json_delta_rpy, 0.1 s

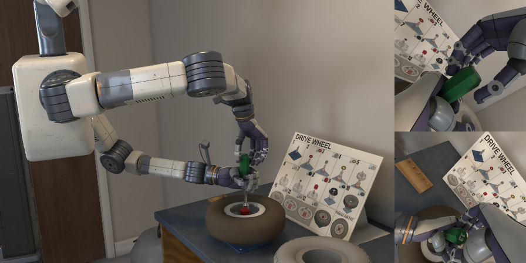R 586 -47 1107, -31 -16 -94, 84 43 -34, 40, tips 15 19 124, 21 74 126, 4 74 126, -12 75 122, -28 76 109. L 599 -104 1053, 22 -97 -3, -97 -22 5, 11, tips 15 -7 124, 20 -31 83, 5 -33 82, -9 -30 79, -18 -33 71. Base. Camera 86 -1429 1562, 24 94 -24, 96 -26 -6

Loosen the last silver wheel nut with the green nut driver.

{"right": {"position": {"x": 0.8, "y": 0.6, "z": -0.3}, "rotation": {"roll": -0.2, "pitch": 0.1, "yaw": -11.7}}}
